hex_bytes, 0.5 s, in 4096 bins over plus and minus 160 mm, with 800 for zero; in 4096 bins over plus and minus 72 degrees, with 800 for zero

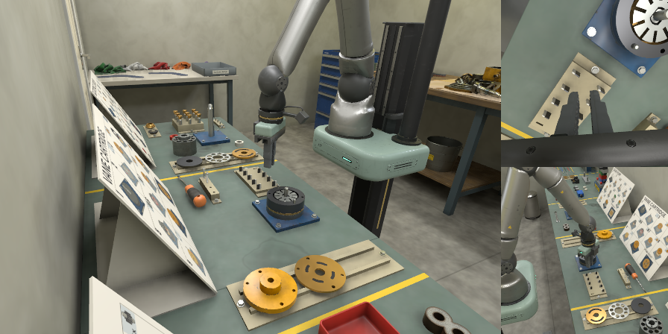R 61 357 807, 0 100 0, -42 0 -91, 13. Base. Camera 447, 1 42 91, 100 -2 0

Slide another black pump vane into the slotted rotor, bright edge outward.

5B14C68ED7FF7F535BE25800800800
